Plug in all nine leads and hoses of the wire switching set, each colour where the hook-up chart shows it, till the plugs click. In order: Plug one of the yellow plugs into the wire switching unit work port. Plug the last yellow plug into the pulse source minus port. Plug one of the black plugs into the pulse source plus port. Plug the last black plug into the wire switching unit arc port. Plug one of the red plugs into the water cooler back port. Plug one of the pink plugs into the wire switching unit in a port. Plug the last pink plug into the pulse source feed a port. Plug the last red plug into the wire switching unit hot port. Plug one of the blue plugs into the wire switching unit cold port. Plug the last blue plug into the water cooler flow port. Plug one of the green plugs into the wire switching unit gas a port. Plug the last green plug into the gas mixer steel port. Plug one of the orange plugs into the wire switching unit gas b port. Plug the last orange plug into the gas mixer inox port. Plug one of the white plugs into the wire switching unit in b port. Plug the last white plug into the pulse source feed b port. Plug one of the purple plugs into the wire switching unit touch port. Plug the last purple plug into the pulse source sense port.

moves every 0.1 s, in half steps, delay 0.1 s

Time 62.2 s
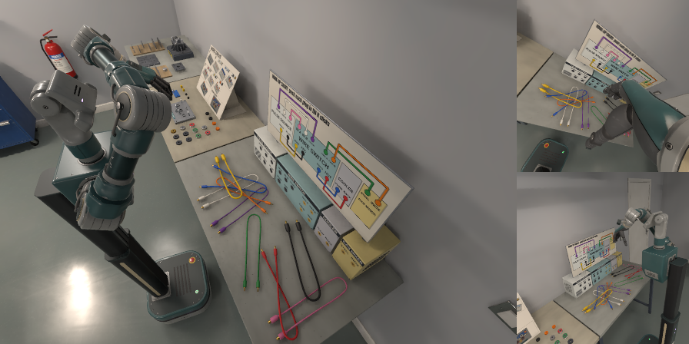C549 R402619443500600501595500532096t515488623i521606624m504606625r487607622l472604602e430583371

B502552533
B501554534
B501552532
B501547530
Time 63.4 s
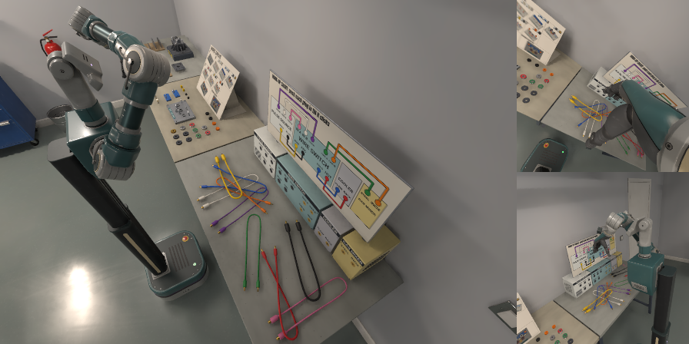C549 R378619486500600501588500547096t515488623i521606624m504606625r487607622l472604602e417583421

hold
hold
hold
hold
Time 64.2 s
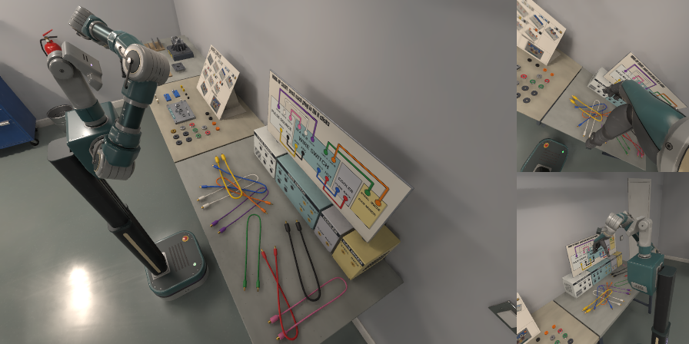C549 R377619487500600501588500547096t515488623i521606624m504606625r487607622l472604602e416583421

E467500
hold
hold
hold
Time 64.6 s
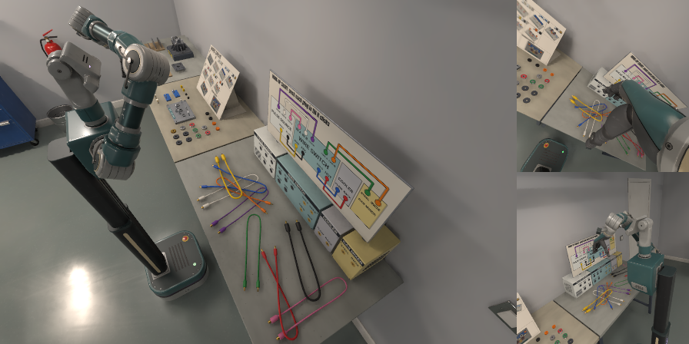C549 R377619487500600501588500547096t515488623i521606624m504606625r487607622l472604602e416583421

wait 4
Rr500499500
Ri501500500m501500500r500480501l501492504
Ri502500500m502500500r501448487l503463506
Ri502500500r502438457l507439486
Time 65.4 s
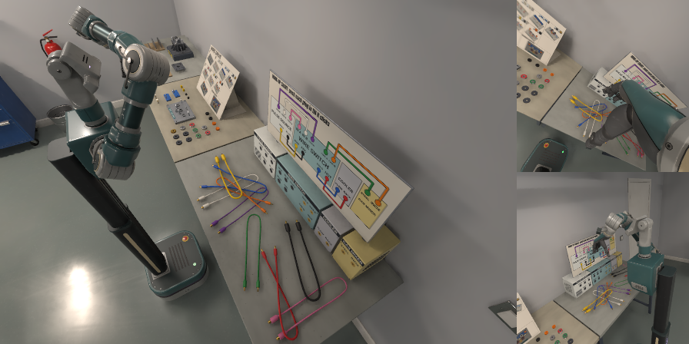C549 R377619487500600501588500547096t515488623i522605624m505606625r487593623l472599605e416583421

Rr502459447l506447460
Rl504474456
Rr501499488
Rr500500498l500501489
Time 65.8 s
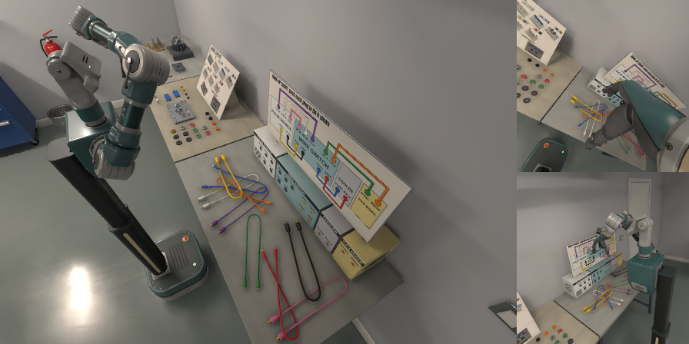C549 R377619487500600501588500547096t515488623i523606624m506606625r490540570l479538567e416583421

R497504501t500502501i500494501m500497500r500500497
R507522505t500508501i500489501m500492500l500501497e500494487
R519544511t500511501i501486501m500488500e497486473
R532570516t500512501i501488500m500488500e497484469
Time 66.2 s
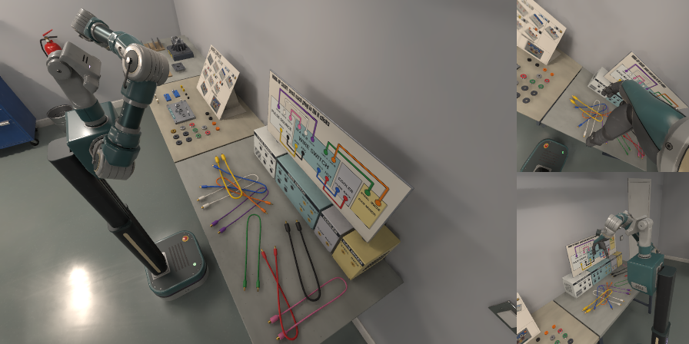C549 R378623488500600501588500547090t515493624i523596626m506601625r490540567l478539560e416582421

R541590522t500512500i500489500m500488500e506496483
R548602525t500512500i500489500m500488500e524516505
R552608528502500501500t500512500i500488500m500488500e537532520
R553612529504500501500t500512500i500494500m500488500
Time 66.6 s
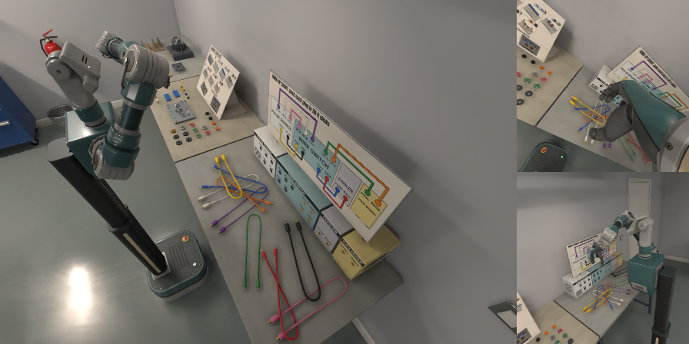C549 R388642493500600500588500547060t515508624i524581626m506585625r490540567l478539560e418582418

R552612528506502500500t500510500i500495500m500495500e550554532
R550610527506502500500t500502500i500497500m501495500e566580540
R550612527507502503500t500503500e581608541
R550612525507502503500t500505499i500496499m500496499r500500499e570604530
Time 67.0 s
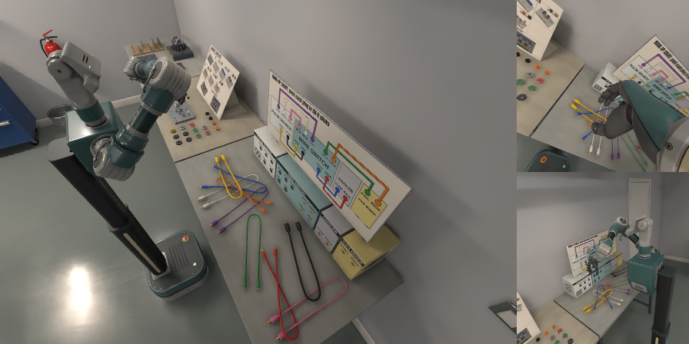C549 R400666499498600504588500547042t515518625i524574626m506576625r490540567l478539560e429594425

R550612525508502501500t500501500i500499500m500499500
R548610525510500502500t499500500
R548612525509500504500t500499500
R550612525509502504500i500501500
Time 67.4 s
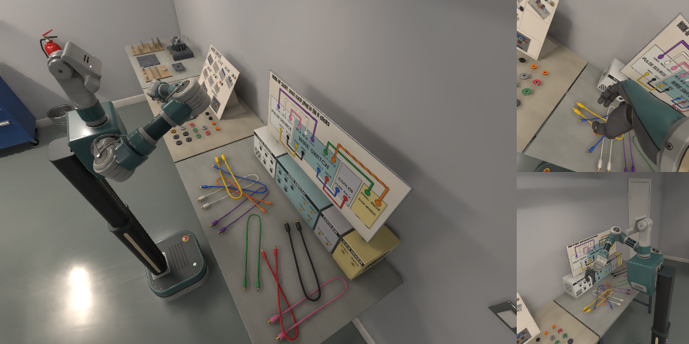C549 R411690505496599509589499546039t515520624i524573626m507574625r490540566l478539560e441613430

R553612529510504502500
R553612529510502502500
R552612526510502502500
R550612525512502502500
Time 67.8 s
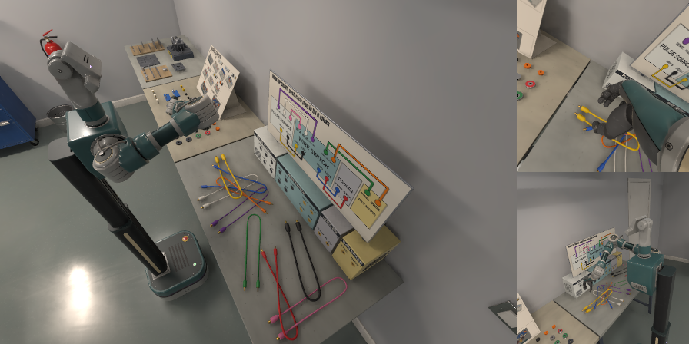C549 R422714511493599515589499545039t515520624i524574625m507574625r490540566l478539560e446629432

R550610525511502504500
R552612526511502504500
R552612526514504503500
R550614525516504504500e505628474
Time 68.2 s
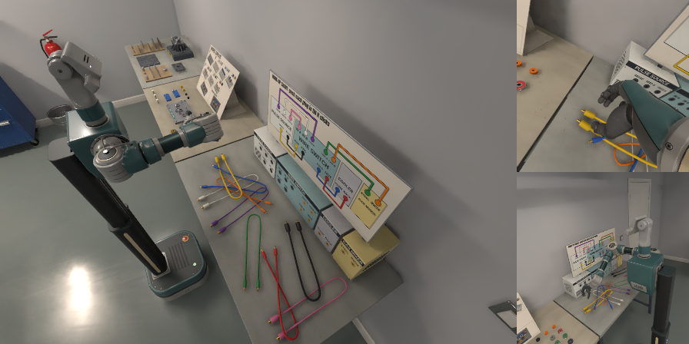C549 R433739517490597523590499544039t515520624i524574625m507574625r490540566l478539560e449647433

R547612522516504504500e498630471
R542610514514504503500
R532600512514502503500
R516578508510502502500
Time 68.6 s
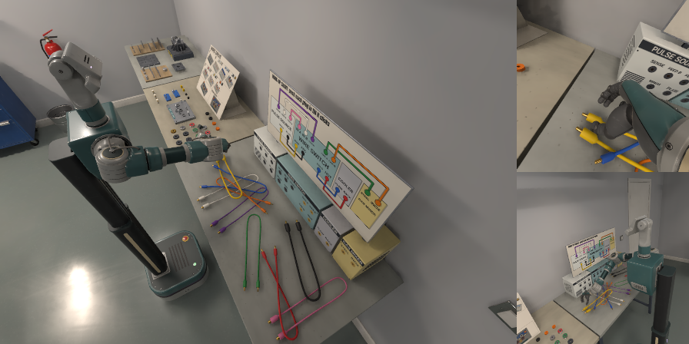C549 R441763521488594532591498542039t515520624i524574625m507574625r490540566l478539560e448672429

R507552505
R503524503
R501508503
hold
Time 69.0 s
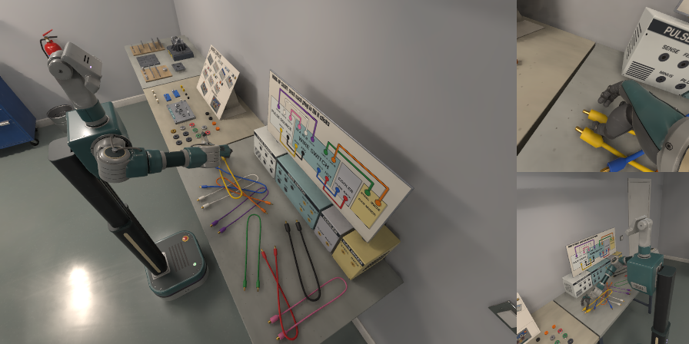C549 R443773522487593535591497542039t515520624i524574625m507574625r490540566l478539560e444682429

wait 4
R498498499
hold
hold
R496502500500504500500t500502500i500497500m500497500
R494508500500506500500t500503500i500498500m500498500
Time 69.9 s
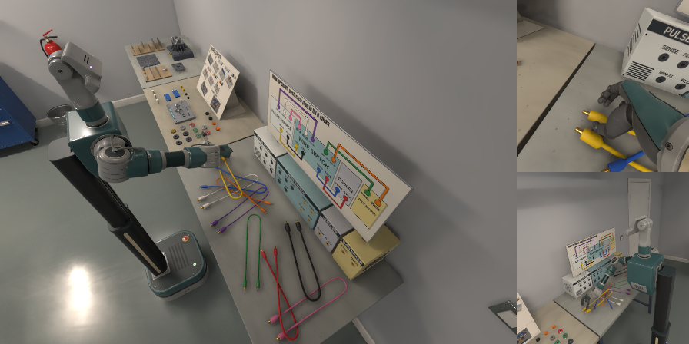C549 R443772522488593535591496541039t515520624i524574625m507574625r490540566l478539560e444682429

R494518500t501514498i499493499m500493498r500501498l501500498
R498526499500502500500t499500500i500499500m500499500r500501500l501500500e485528499
R500522500t500509498i499494499m500494499r500500499l501500499e488530493
R502510501t499495501i500501500m500501501r500500501l500500501e492522493
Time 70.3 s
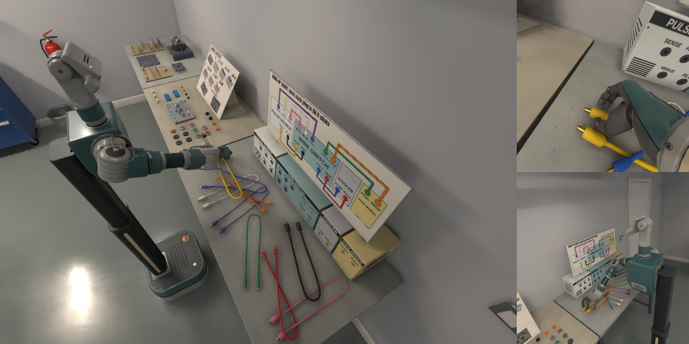C549 R443777522488593535592497539027t515527624i523569625m507569625r490540565l479539559e442685429

R500510500r500500501
R498514499
hold
R497502501
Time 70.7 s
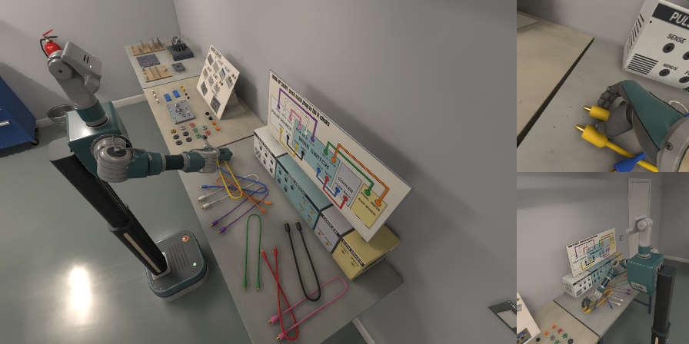C549 R443779522488593535592497539031t515524624i523570625m507570625r490540566l479539559e440689428

hold
hold
R498502499
R498506499
hold
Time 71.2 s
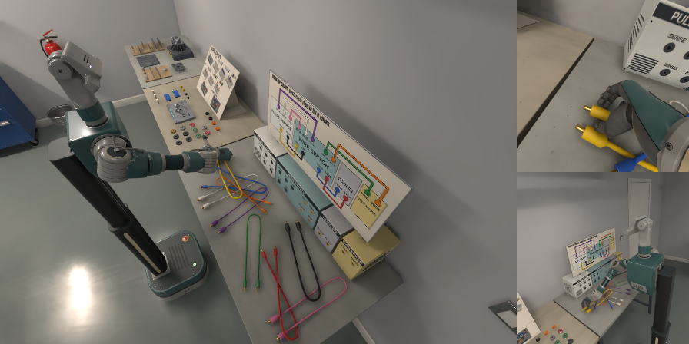C549 R443779522488593536592497539031t514524624i523570625m507570625r490540566l479539560e440689428

hold
Rt501503500i500499500m500498500
Rt501505500i500496500m500496500
hold
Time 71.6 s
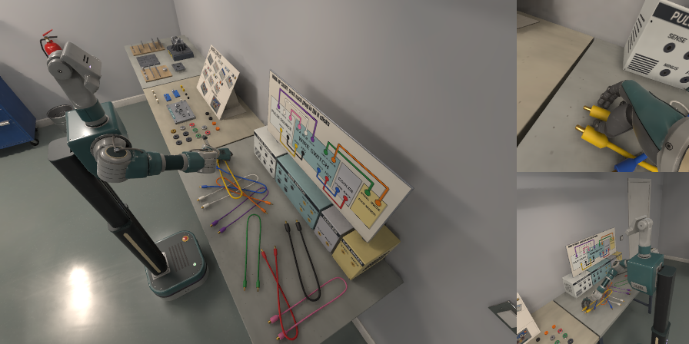C549 R443780522489593536592496539029t515525624i523569625m507569625r490540566l479539560e440690429

Rt500504500i500496500m499496501
Rt500504500i500496500m499496501
Rt500501500
R494506498t500499500i500501500m500495500
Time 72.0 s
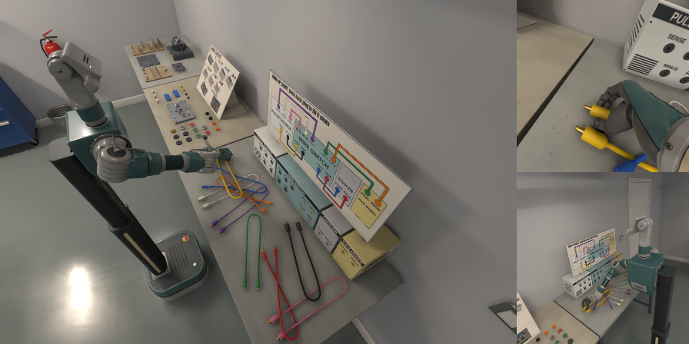C549 R444779522489593536592496539021t515529625i524565625m507565625r490540566l479539560e440689429

Rm500495500
Rm500495500
Rt501510498i500496499m499497499
Rt502526491i499488496m499490495r500500497l500500498
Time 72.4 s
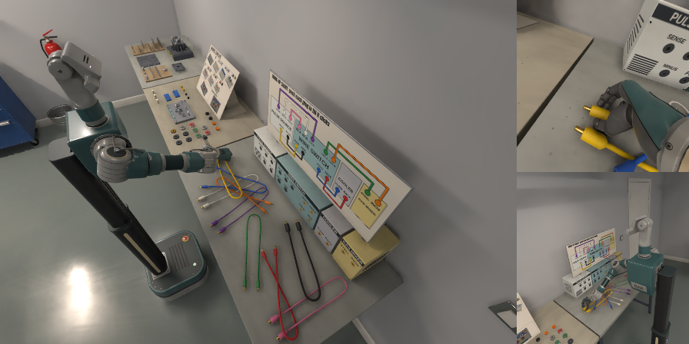C549 R444779522489593536592496539022t515527625i523566625m507563626r490540566l479539560e440689429

Rt504538483i498481494m498483492l501500497
Rt505539481i497480493m499481491r500500497
Rm499481491r500500497l501501497
Rr500500497
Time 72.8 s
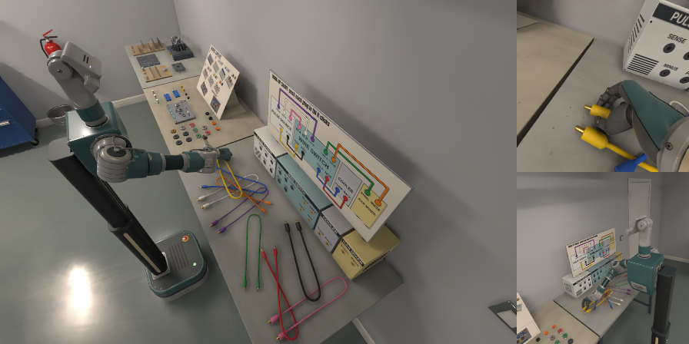C549 R443780522489593536592496539017t515531624i524564625m507563625r490540563l479539557e440690429

R494502500r500500497l500500498
R494498498i497480492r500500497l500500498
R496498499
Rt504534484i497481493m498482492r500501497l500501498
